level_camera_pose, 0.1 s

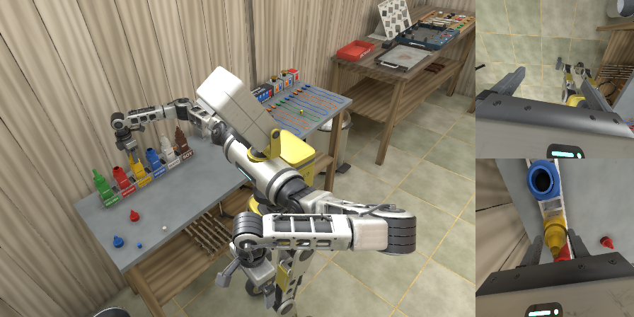R -580 935 1138, 0 100 0, 69 0 -72, 50. L -27 734 387, 0 100 0, -55 0 84, 110. Base. Camera 1095, -6 65 76, 100 9 0
R355734535500600500569500428050 L493684347500600500445500584110 B500500500

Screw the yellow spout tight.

R355734535500600500592500462050
